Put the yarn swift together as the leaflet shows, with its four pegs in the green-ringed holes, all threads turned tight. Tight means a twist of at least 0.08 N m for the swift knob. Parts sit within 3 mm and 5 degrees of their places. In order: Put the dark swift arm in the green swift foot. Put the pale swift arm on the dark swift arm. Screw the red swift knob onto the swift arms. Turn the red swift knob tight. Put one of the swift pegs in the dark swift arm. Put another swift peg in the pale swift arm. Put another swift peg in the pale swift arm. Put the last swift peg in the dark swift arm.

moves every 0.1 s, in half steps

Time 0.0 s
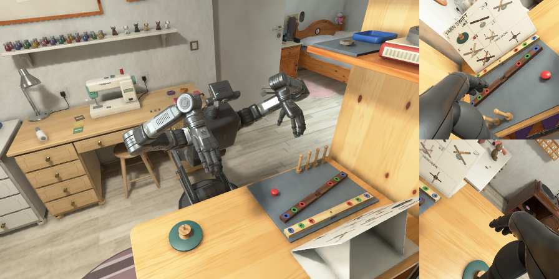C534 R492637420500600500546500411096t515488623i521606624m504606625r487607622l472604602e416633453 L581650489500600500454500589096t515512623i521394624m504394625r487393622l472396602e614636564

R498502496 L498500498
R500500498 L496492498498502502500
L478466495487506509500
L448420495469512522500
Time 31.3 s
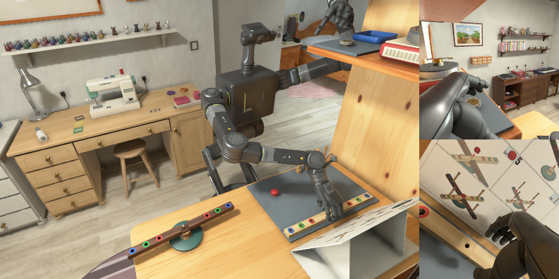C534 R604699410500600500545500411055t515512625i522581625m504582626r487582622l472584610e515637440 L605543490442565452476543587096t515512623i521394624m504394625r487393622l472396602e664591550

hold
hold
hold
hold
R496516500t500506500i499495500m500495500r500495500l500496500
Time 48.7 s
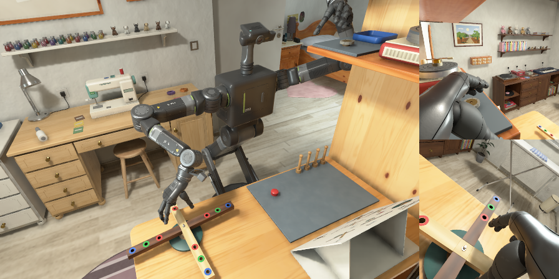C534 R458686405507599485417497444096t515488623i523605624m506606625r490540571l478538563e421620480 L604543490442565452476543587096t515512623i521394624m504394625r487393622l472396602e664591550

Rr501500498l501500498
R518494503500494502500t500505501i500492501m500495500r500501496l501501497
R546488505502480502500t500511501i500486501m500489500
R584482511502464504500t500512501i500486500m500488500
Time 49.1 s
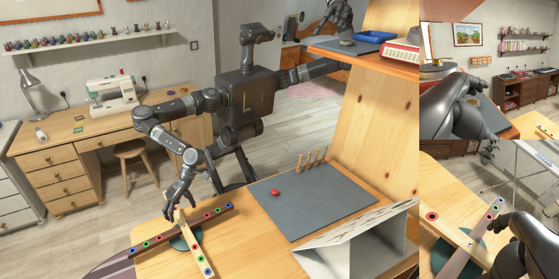C534 R463685405507599486422497437085t515496624i523594626m506598625r490540567l479539560e421620479 L604543490442565452476543587096t515512623i521394624m504394625r487393622l472396602e664591550

R617480517502450506500t500513500i500489500m500488500r500500499
R637480522502442506500t500512500i500495500m500488500
R641484526502438506500t500506500i500495500m500495500
R640490532502436506500t500504500m500495500
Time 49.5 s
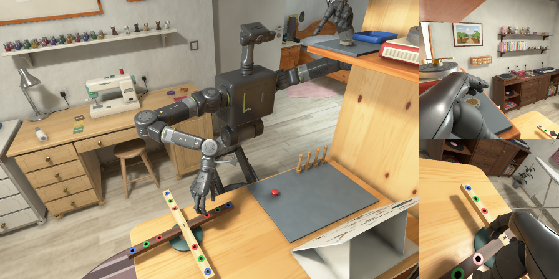C534 R490681410507599490454494411063t515508624i523585625m506586625r490540566l479539560e426623471 L605543490442565452476543587096t515512623i521394624m504394625r487393622l472396602e664591550

R638498540502436506500t500507500i500496500r500500499l500500499
R638506544502436506500t500501500i500499500m500498500l500499500e547518445
R635512550502436506500t500508500i500495500m500496499l500500499e553518443
R631516554502436506500t500498500i501500500m501500500l500500501e557520445
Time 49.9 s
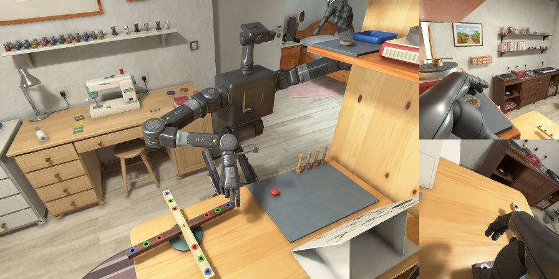C534 R517683419506600494497495400053t515514624i523581625m506582625r490540566l479539559e436627460 L605543490442565452476543587096t515512623i521394624m504394625r487393622l472396602e664590550

R629524559504436506500r500500501e567528446
R627530563504438504500e573530448
R622536567502438504500i500501500e579532452
R616540569502440504500e581530457
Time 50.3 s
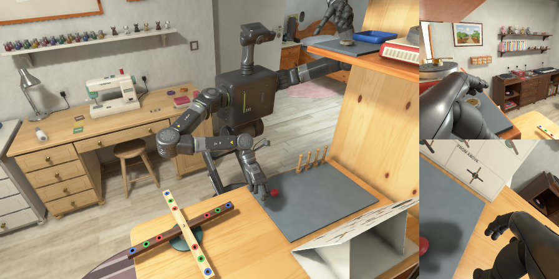C534 R543690432503600498540497409058t515510624i524583625m507584625r490540566l479539560e450633449 L605543490442565452476543587096t515512623i521394624m504394625r487393622l472396602e664591550

R610544572502442504500l500500499
R594542565502450504500
R571534552502462504500
R542520532500476502500
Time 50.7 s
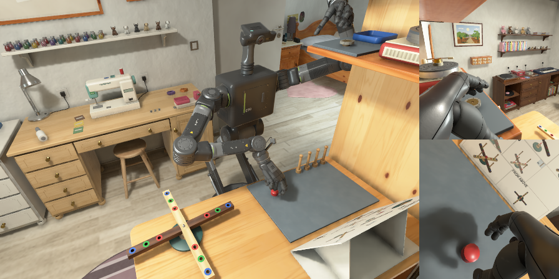C534 R559697443500600500566500424058t515510624i524583625m507584625r490540566l478539559e466640443 L605543490442565452476543587096t515512623i521394624m504394625r487393622l472396602e664591550

R517508517
R502500504500498498500
hold
hold
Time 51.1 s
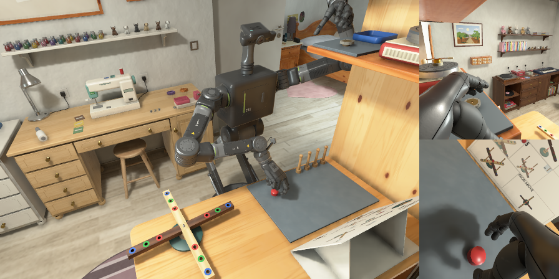C534 R561699445500600500569500428058t515510624i524583625m507584625r490540566l478539559e468641442 L605543490442565452476543587096t515512623i521394624m504394625r487393622l472396602e664591550

hold
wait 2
R496500500
hold
hold
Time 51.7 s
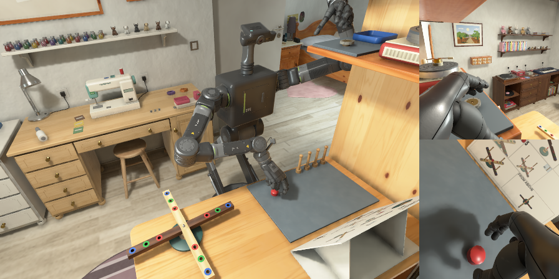C534 R561699445500600500569500428058t515510624i524583625m507584625r490540566l478539559e467641442 L605543490442565452476543587096t515512623i521394624m504394625r487393622l472396602e664591550

hold
R498514504t500505500i500495500m499495500
R498530504
R498540504t500505500i500495500m500495500
R500536500500500500500t500504500i500495500m500495500
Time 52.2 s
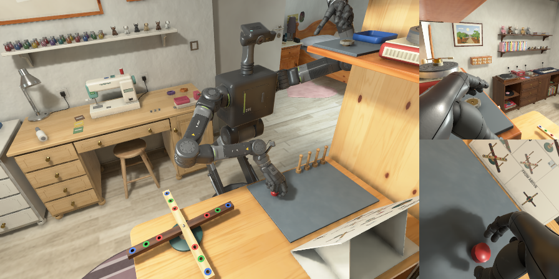C534 R561704445500600500569500428049t515515624i524578625m506579625r490540566l478539559e467643443 L605543490442565452476543587096t515512623i521394624m504394625r487393622l472396602e664591550

R500522502t500504500i500495500m500495500
Rt500504500i500495500m500495500
Rt500504500i500495500m500495500
R498498500t500504500i500495500m500495500
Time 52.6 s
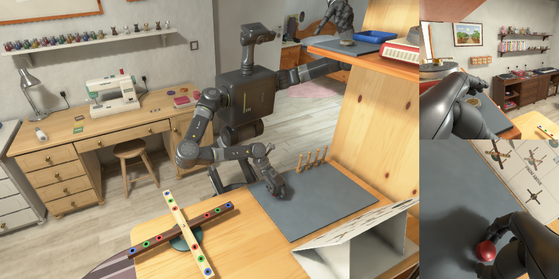C534 R561707445500600500569500428038t515519624i524572625m506572625r490540566l478539559e468645443 L605543490442565452476543587096t515512623i521394624m504394625r487393622l472396602e664591550

Rt500504500i500495500m500495500
Rt500504500i500495500m500495500
Rt500505500i500495500m500495500
Rt499500500i499500500m500495500
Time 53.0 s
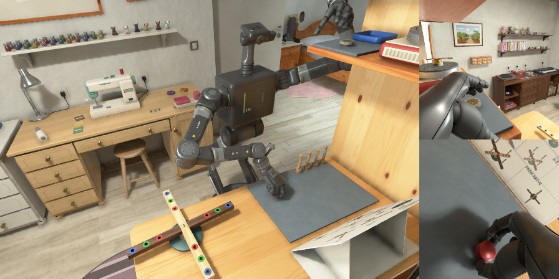C534 R561707445500600500569500428029t515523625i524567626m506567626r490540566l478539559e467645444 L605543490442565452476543587096t515512623i521394624m504394625r487393622l472396602e664591550

Rt500504499i499498499m500498499r500500499
Rt501511498i499495499m500496498r500500498l500500499
Rt501515497i499493499m500496498r500500497l501500497
Rm500495498r500500497
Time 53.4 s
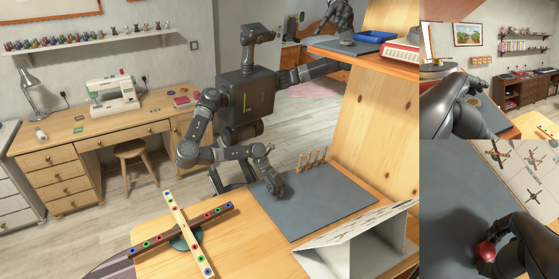C534 R561707445500600500569500428027t515524625i524566626m506566625r490540565l479539558e467645444 L605543490442565452476543587096t515512623i521394624m504394625r487393622l472396602e664591550

Ri499492498m500494498r500500497l501501497
Rt501513497r500500497
R500496502t501514497r500500497l500500498
R500492502r500500497l500500498
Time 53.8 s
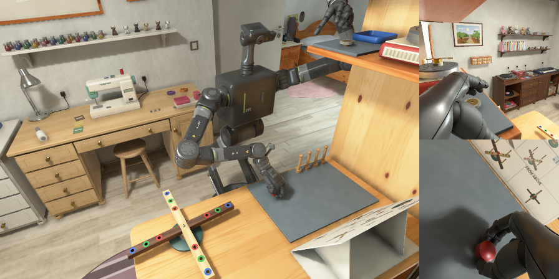C534 R561707445500600500569500428027t515524624i524566626m506565625r490540561l479540555e467645444 L605543490442565452476543587096t515512623i521394624m504394625r487393622l472396602e664591550

R500482500i499492498l500500498e502486496
R498472500t502515497m500493498r500501497l500501498
R494464498l500501498
R486458495t502516496
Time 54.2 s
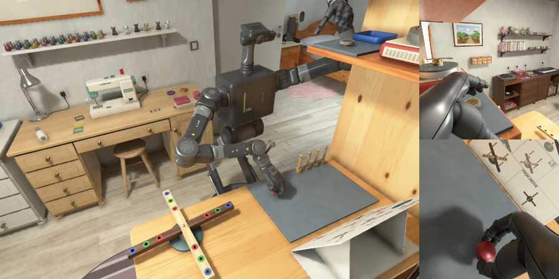C534 R560702445500600500569500428027t515524625i524566626m506565626r490541557l479541552e467642443 L605543490442565452476543587096t515512623i521394624m504394625r487393622l472396602e664591550

R478460491i499491497r499501499l500501499
R475466489m499493497
R482480493t502516496r500501499
R492490498t502517496i498491498m500492497r500502499
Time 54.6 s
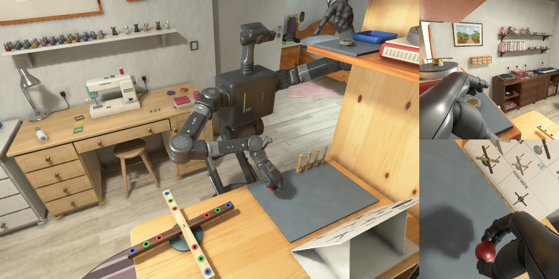C534 R556696443500600500569500428026t515524625i525566625m506565625r490542557l478542551e462638444 L605543490442565452476543587096t515512623i521394624m504394625r487393622l472396602e664591550

hold
hold
R479480489500490500500i498490497
R453458477500478500500t503518495
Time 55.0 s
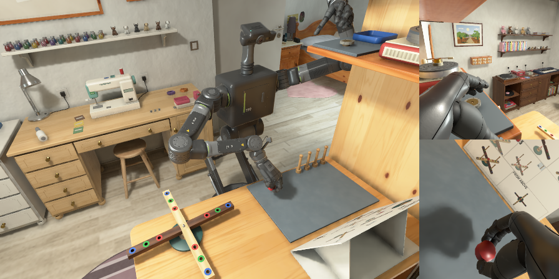C534 R555695443500600500571500429026t515524625i524566626m506565625r490543556l478542551e460637444 L605543490442565452476543587096t515512623i521394624m504394625r487393622l472396602e664591550

R422438462500464500500
R404430456502454500500
R397432450502450500500
R399438450500450500500
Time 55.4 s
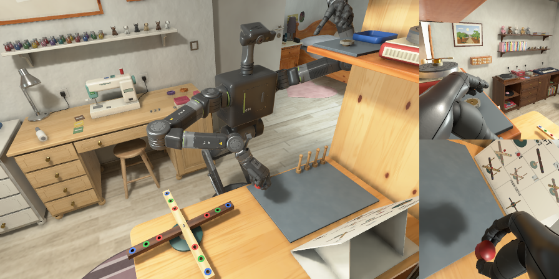C534 R537682434499600500588501453026t516525624i524566626m506565625r490543556l478542551e439625456 L605543490442565452476543587096t515512623i521394624m504394625r487393622l472396602e664591550

R401448448500450500500
R401458448500450500500
R395468448502448500500
R385478445502442500500
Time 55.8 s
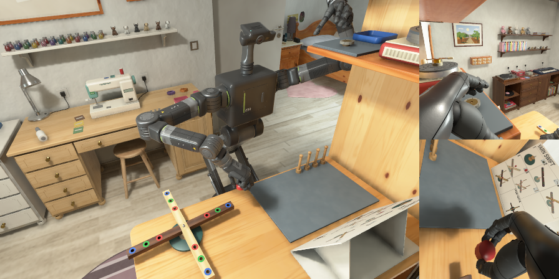C534 R517673424499600500599501485026t516525624i524566626m506565625r490543556l478542551e429622467 L605543490442565452476543587096t515512623i521394624m504394625r487393622l472396602e664591550

R377488441500438500500
R375502439500436500500
R375518439500436500500
R379532441502436502500e534504458
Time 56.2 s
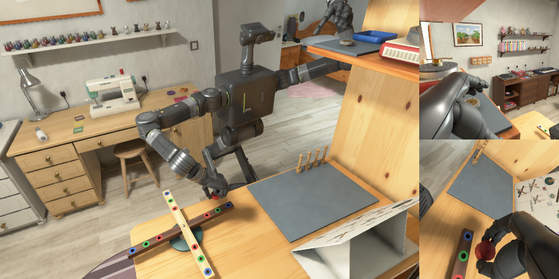C534 R491673411501600499596499528026t516525624i524566626m506565625r490543556l478542551e429622466 L604543490442565452476543587096t515512623i521394624m504394625r487393622l472396602e664591550

R383546443502438502500
R389554444500442504500
R401558452500450504500
R424548466500460504500
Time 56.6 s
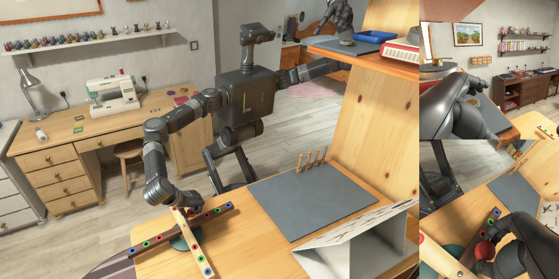C534 R469683400502600499578499562026t516525624i524566626m506565625r490543556l478542551e439625456 L604543490442565452476543587096t515512623i521394624m504394625r487393622l472396602e664591550

R451534479502472504500t501518495
R478516493
R494504500
hold
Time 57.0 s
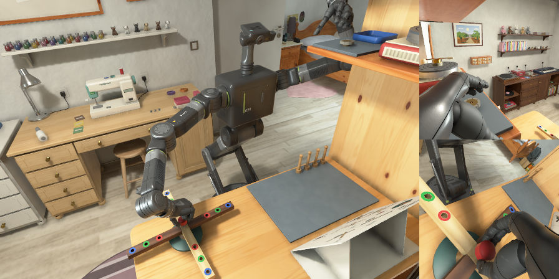C534 R462688397501600500570499571026t516525624i524566626m506565625r490543556l478542551e446627451 L605543490442565452476543587096t515512623i521394624m504394625r487393622l472396602e664591550

hold
hold
hold
hold
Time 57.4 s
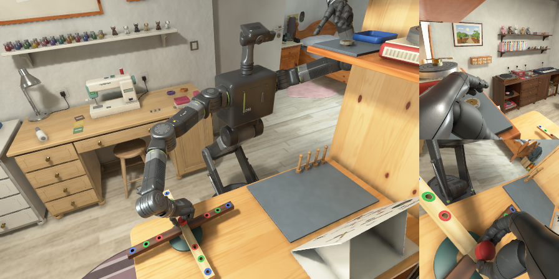C534 R462688397500600500570500571026t516525624i524566626m506565625r490543556l478542551e446627451 L604543490442565452476543587096t515512623i521394624m504394625r487393622l472396602e664591550

R502498502
R502498502
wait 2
R504500502
R506502502
R504504502
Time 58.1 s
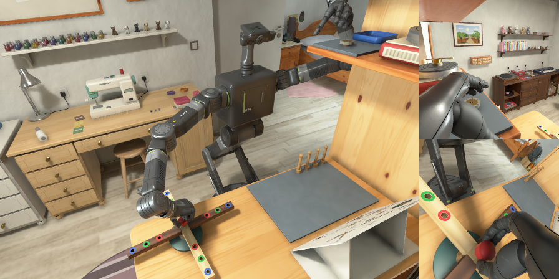C534 R463688397500600500570500571026t515525624i524566626m506565625r490543556l478542551e446628451 L604543490442565452476543587096t515512623i521394624m504394625r487393622l472396602e664591550

R502504502
R500504502
hold
hold
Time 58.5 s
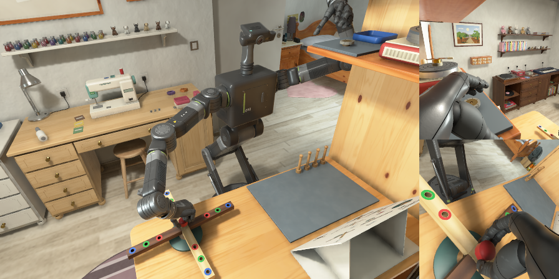C534 R463690397500600500570500571026t515525624i524566626m506565625r490543556l478542551e446628451 L605543490442565452476543587096t515512623i521394624m504394625r487393622l472396602e664591550

hold
hold
hold
R502494502
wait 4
R500498502
R500500502
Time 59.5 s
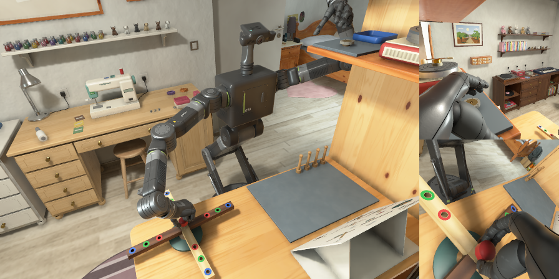C534 R463689397500600500570500571026t515525624i524566626m506565625r490543556l478542551e446628451 L604543490442565452476543587096t515512623i521394624m504394625r487393622l472396602e664591550

hold
R502500502
R502500502
R502502502
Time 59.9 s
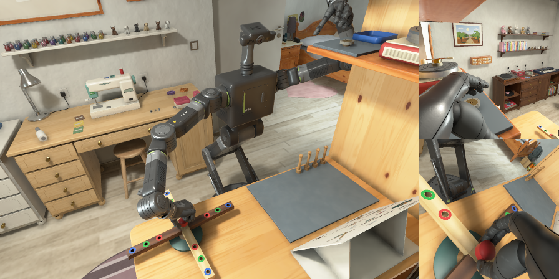C534 R463690397500600500570500571026t515525624i524566626m506565625r490543556l478542551e446628451 L604543490442565452476543587096t515512623i521394624m504394625r487393622l472396602e664591550

hold
R500500500
R500500500
R500502502
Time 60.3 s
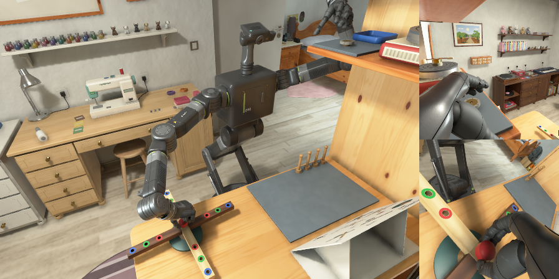C534 R463691397500600500570500571026t515525624i524566626m506565625r490543556l478542551e447629451 L604543490442565452476543587096t515512623i521394624m504394625r487393622l472396602e664591550

hold
R502500502
R502500502
R502502502
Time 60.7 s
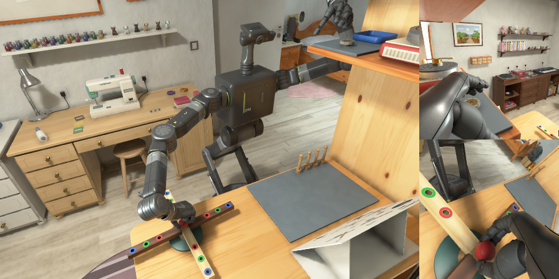C534 R463691397500600500570500571026t515525624i524566626m506565625r490543556l478542551e447629451 L604543490442565452476543587096t515512623i521394624m504394625r487393622l472396602e664591550

hold
R500500502
hold
hold
R500498502
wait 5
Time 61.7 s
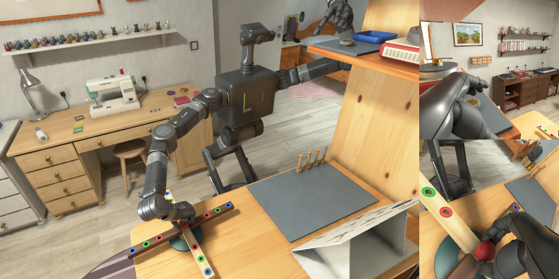C534 R463692397500600500570500571026t515525624i524566626m506565625r490543556l478542551e447629450 L605543490442565452476543587096t515512623i521394624m504394625r487393622l472396602e664591550

R500498502498544500500t502517496m499493498
R500498502498588500500
R498498502498612500500t502516496m500494498
R498498502500614500500
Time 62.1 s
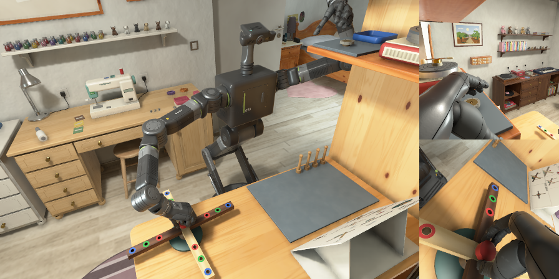C534 R462692397499600500598501522026t515525624i524566625m506565625r490543556l478542551e436628460 L604543490442565452476543587096t515512623i521394624m504394625r487393622l472396602e664591550

R498498502500616498500
R498498502498614498500
R500498502498606500500
R500498504498594500500t503515497
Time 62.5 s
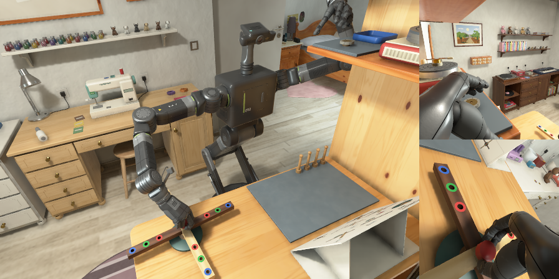C534 R462692397499600500586501449026t515525624i524566625m506565625r490543556l478542551e423621476 L604543490442565452476543587096t515512623i521394624m504394625r487393622l472396602e664591550

R500498504500584500500
R500498504500574500500e482486533
R500498504500566500500
R502498504498564500500
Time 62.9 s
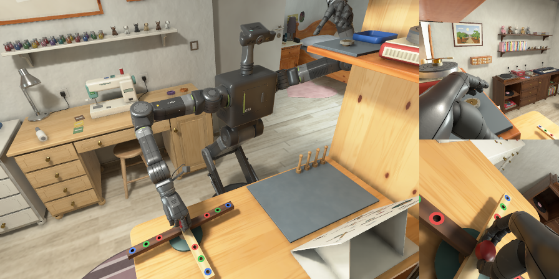C534 R462692397500600500551501414026t515525625i524567626m506565626r490543556l478542551e419618483 L604543490442565452476543587096t515512623i521394624m504394625r487393622l472396602e664591550

R502500504500564500500
R502498504500566500500
R502498504500566500500
R502500504500570500500
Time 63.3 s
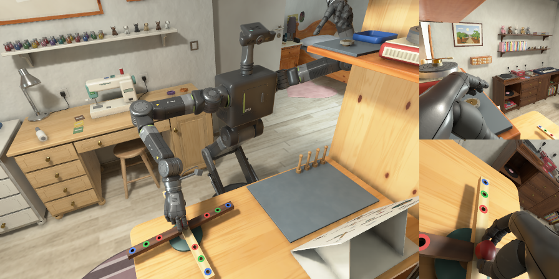C534 R462692397500600500508500400026t515525625i524567626m506566626r490543556l478542551e419617484 L604543490442565452476543587096t515512623i521394624m504394625r487393622l472396602e664591550

R504500504500584500500
R504498504500598502500
R504498504500608502500
R504500504500612502500
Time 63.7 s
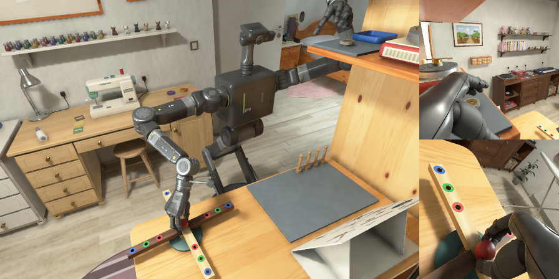C534 R462692398500600500444500417026t516525625i524567626m506566626r490543556l478542551e422621476 L604543490442565452476543587096t515512623i521394624m504394625r487393622l472396602e664591550

R504500502500614500500
R504498502500616500500e563534421
R504498502502616500500
R506498502502608502500
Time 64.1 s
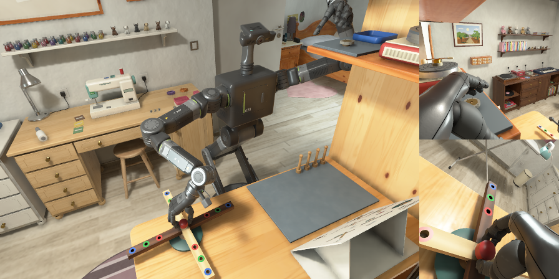C534 R462692398501600500402501482026t516525625i524566626m506565625r490543556l478542551e434628462 L604543490442565452476543587096t515512623i521394624m504394625r487393622l472396602e664591550

R506498502502572502500
hold
hold
hold
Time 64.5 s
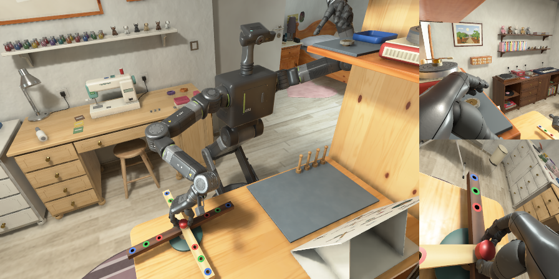C534 R462692398500600500400500504026t516525625i524567626m506565625r490543556l478542551e439630457 L604543490442565452476543587096t515512623i521394624m504394625r487393622l472396602e664591550

Rt500507498i499495499m500497499
Rt499500500i500499500m500500501
R502498502500498500500t500499500i500501500m500501500
R502498502500490500500t500498500i500501500m500501500
R500500500500454500500t500498500i500502500m500502499
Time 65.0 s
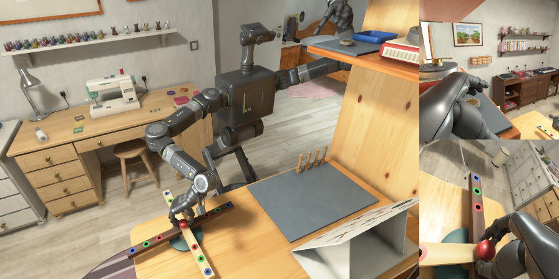C534 R462692398500600500400500498031t516523625i525569626m506567626r490543556l478542551e439630457 L604543490442565452476543587096t515512623i521394624m504394625r487393622l472396602e664591550

R500498500500414500500t500497500i500502500m500503500
R500496500500388500500t500497500i499505499m500506499r500498504l501498502
R500496500500380500500i499503500r500499503l501498503
R500498500500380500500t499499500i499502500m500503500r500498506l500498506
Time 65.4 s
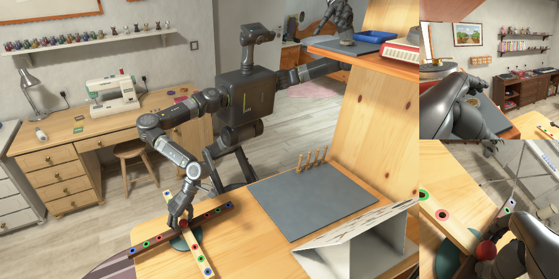C534 R462692397499600501429500430039t516520625i524573626m506573625r490542559l479540554e428625468 L604543490442565452476543587096t515512623i521394624m504394625r487393622l472396602e664591550

R500498500498382498500t499500500r500499505
R502496500498388498500r500500504
R502496500500396498500r500500502l501500502
R502496498500410498500r500500502
